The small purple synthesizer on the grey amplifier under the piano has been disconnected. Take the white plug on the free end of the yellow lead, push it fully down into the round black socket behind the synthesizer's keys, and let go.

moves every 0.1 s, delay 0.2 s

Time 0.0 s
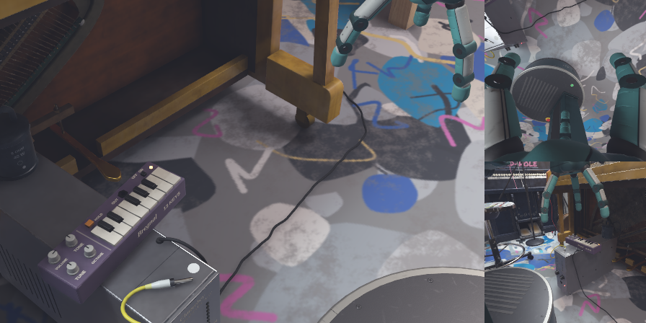C544 R552599400499600508599500511148t500416653i573542653m427542653e563562335

hold
R493501497500500499500t500506500i495497500m505497500
R483502492500499497500t500512500i490494500m510494500
R469504485500499494500i490494500m510494500
R458505481501499491500t500509500i491495500m509495500
R453506478501499490500t500506500i491495500m509495500
R452505478500498491500t500505500i491495500m509495500
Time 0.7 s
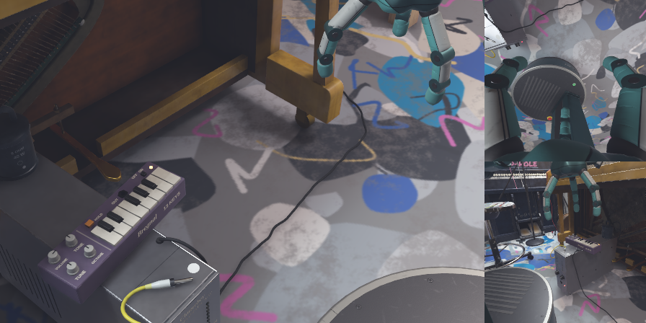C544 R543600396505600508599494512129t500427653i563536653m437536653e561563332

R452506477500498491500t500505500i491495500m509495500
R451506478500498491500t500507500i491495500m509495500
R451506477500498491500t500508500i490495500m510495500
R451506478501498491500t500508500i490494500m510494500
R452506477501499491500t500508500i490494500m510494500
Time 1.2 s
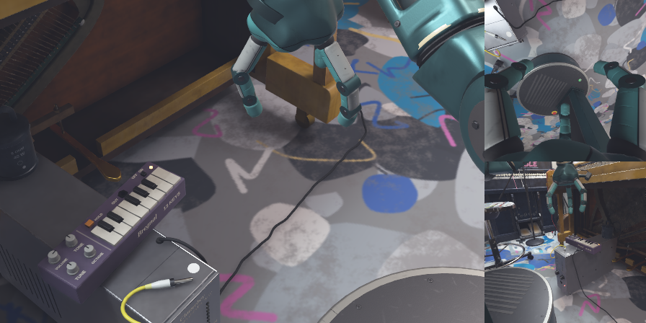C544 R518603384523597509596475515103t500437653i550529653m450529653e554564327

R451506477500499491500t500508500i490494500m510494500
R451506477500498491500t500508500i490494500m510494500
R451506478500498491500t500508500i489494500m511494500
R451506478500498491500t500511500i489494500m511494500
R452506478500499491500t500512500i490494500m510494500
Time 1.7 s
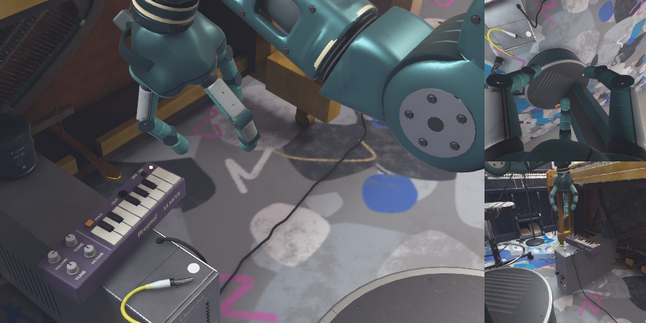C544 R493606372540591511589458517072t500449653i536521653m464521653e540561330

R458505480500499492500t500512500i495497500m505497500
R468504485500499495500t500513500i496498500m504498500
R481503491500499497500t500504499i497498499m503498499
R492501496t500508497i487492495m513492495
Rt500504500i499499500m501500500
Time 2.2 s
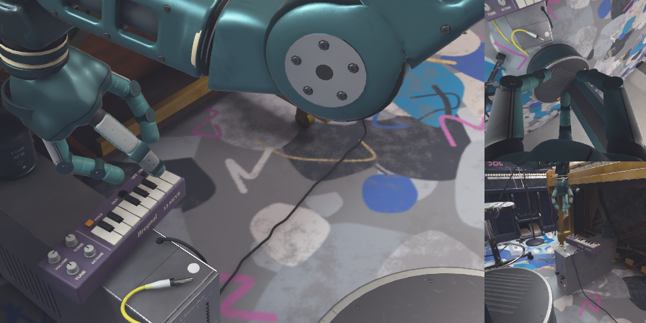C544 R473609363553584512582446518044t500467653i525514653m475514653e518551332

Rt500506499i494497498m506497498
Rt500498501i506503502m494503502
R501502501t500499501i503502501m497502501
R501506500t500501501i505503502m495503502e501507500
R500513500m498501501e501514500
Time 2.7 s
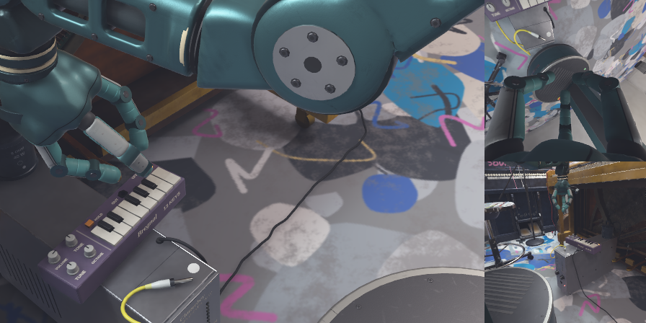C544 R472609362553584512582445519034t500471652i520512651m480512651e516550332

R500519500t500502500m499501500e500520500
R500523500e500521500
R500526500e500521500
R500524500e500521500
R500523500e500522500
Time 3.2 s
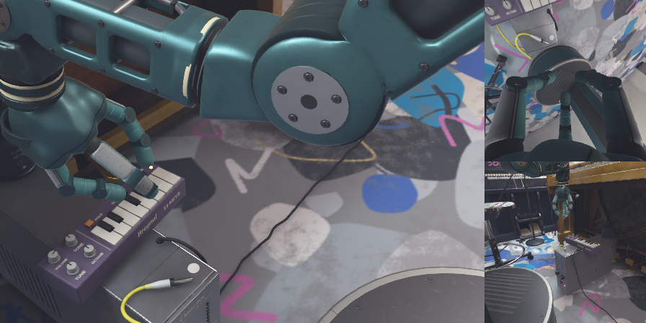C544 R472618362553584512582445519038t500473653i524514653m477513652e516557332

R500522500e500522500
R500521500e500522500
R500520500e500522500
R500520500e500522500
R500523500e500522500
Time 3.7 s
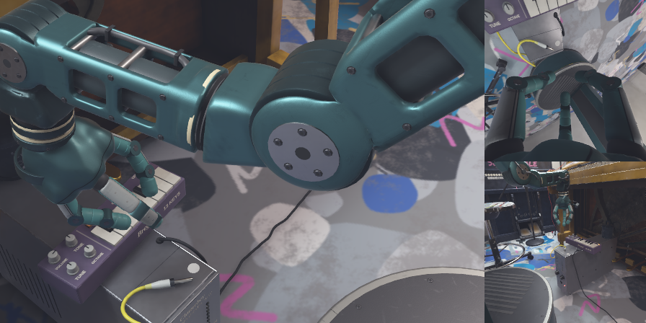C544 R472630362553584512582445519038t500473653i524514653m477514652e516568332

R500522500e500522500
R500522500e500522500
R500521500e500522500
R500522500e500522500
R500521500e500522500
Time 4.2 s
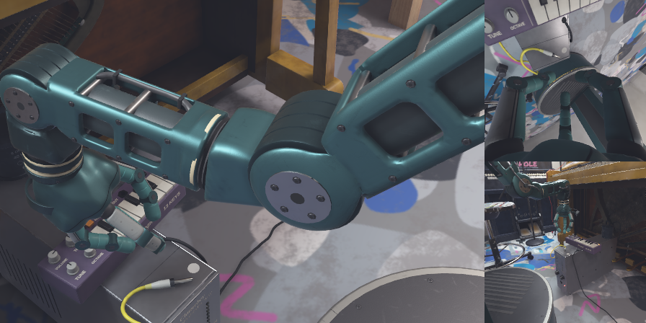C544 R472641362553584512582445519038t500473653i524514653m477514652e516580332

R500518500e500522500
R500512500e500519500
R500506500e500511500
hold
hold
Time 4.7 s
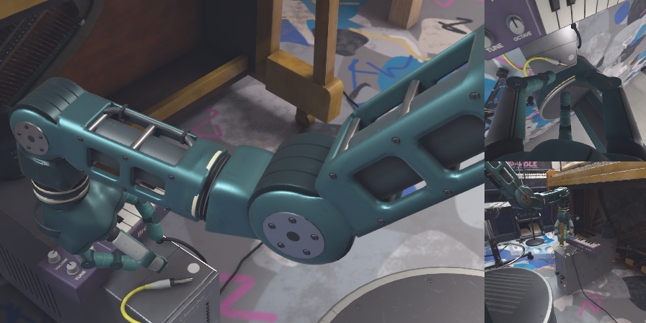C544 R472650362553584512582445519038t500473653i524514653m477514652e516591332

Rt500506500i495497500m505497500
Rt500515499
Rt500524490
Rt500529481m502499500
Rt500527479
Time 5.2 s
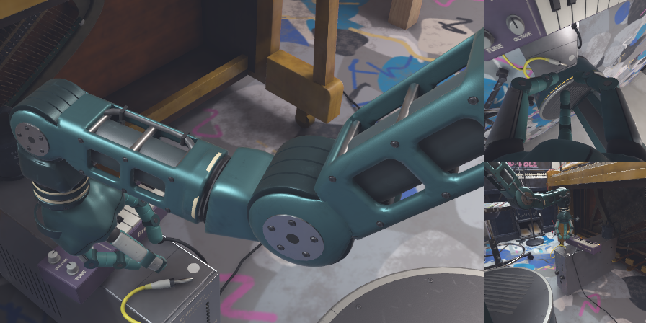C544 R472650362553584512582445519026t500482652i520512653m480511652e516592332

Rt500522480
Rt500517484
Rt500515485
Rt500512483
hold
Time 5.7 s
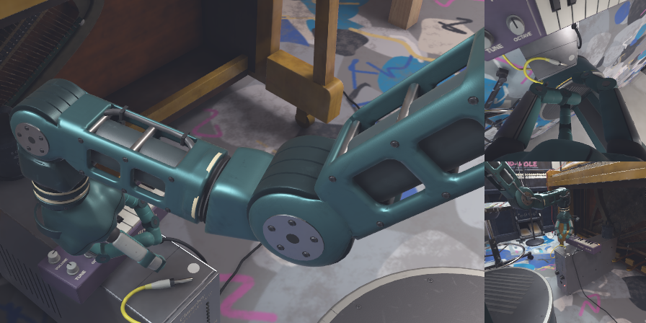C544 R472650362553584512582445519026t500520624i519511653m481511652e516592332

Rt500503493
Rt500500496
R500502500t500499496
R499512500
R498523499500501501500t500500496
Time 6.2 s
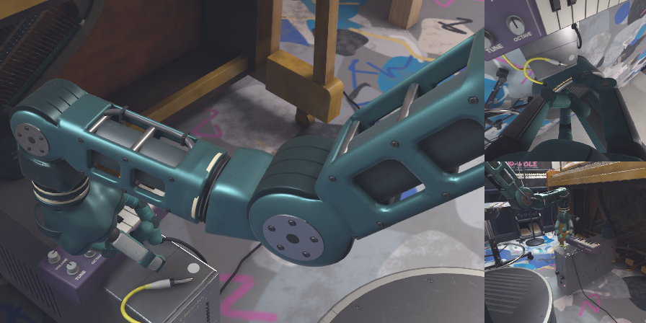C544 R472650362553584512582445519032t500529608i519511653m481511652e516592332

R497532499t500500497
R497534500500501502500
R498528500
R500520500t500500501
R500513500
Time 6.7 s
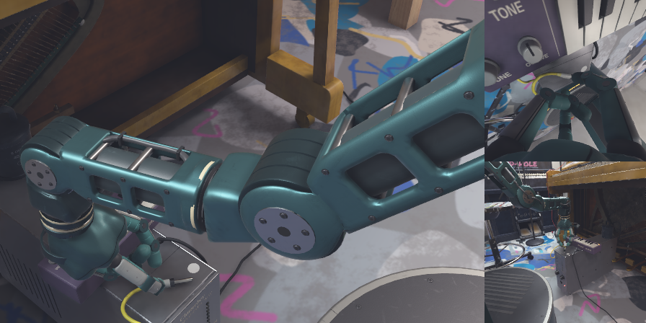C544 R471664362552584511583447518031t500529603i519511653m481511652e514591333

R500508500t500500502
Rt500501502
Rt500501502
Ri500500499
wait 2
R500500500
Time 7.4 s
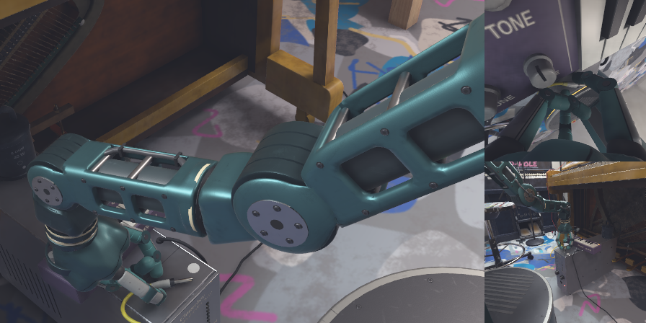C544 R471668362552585512583447518032t500530606i519511652m481511652e513589334

R499499500m501499501
Ri500500501m502499501
hold
Rm502499499
hold
Ri492495500m499501499
Ri484491492m510494498
Ri484491491m516491492
